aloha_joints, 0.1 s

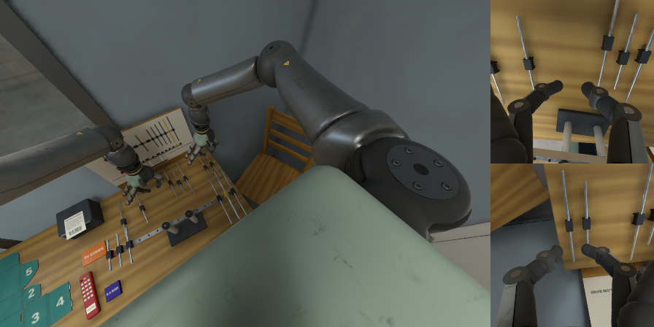R joints 91 24 -118 75 -61 10 54, 604 -178 119, -1 5 -100, 3 100 5, 23, tips 0 -21 145, 23 102 129, 0 20 146, -23 98 133. L joints 88 13 -117 71 -66 6 -122, 587 106 105, -1 5 -100, -5 -100 -5, 23, tips 0 21 145, 23 -102 129, 0 -20 146, -23 -101 131. Torso joints 827. Base. Camera 114 -41 760, 43 -32 -84, -59 -81 0
[1.542, 0.220, -2.039, 1.245, -1.154, 0.102, -2.136, 0.19, 0.000, 0.021, 0.145, 0.023, -0.102, 0.129, 0.000, -0.020, 0.146, -0.023, -0.101, 0.131, 1.586, 0.426, -2.064, 1.306, -1.060, 0.171, 0.949, 0.19, 0.000, -0.021, 0.145, 0.023, 0.102, 0.129, 0.000, 0.020, 0.146, -0.023, 0.098, 0.133, 0.827, 0.000, 0.000, 0.000]

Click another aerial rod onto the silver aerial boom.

[1.491, 0.050, -2.068, 0.973, -1.144, 0.178, -2.190, 0.19, 0.000, 0.021, 0.145, 0.023, -0.103, 0.129, 0.000, -0.019, 0.147, -0.023, -0.103, 0.129, 1.524, 0.392, -2.089, 1.220, -1.002, 0.163, 0.917, 0.19, 0.000, -0.022, 0.145, 0.023, 0.102, 0.129, 0.000, 0.020, 0.146, -0.023, 0.102, 0.129, 0.827, 0.000, 0.000, 0.000]
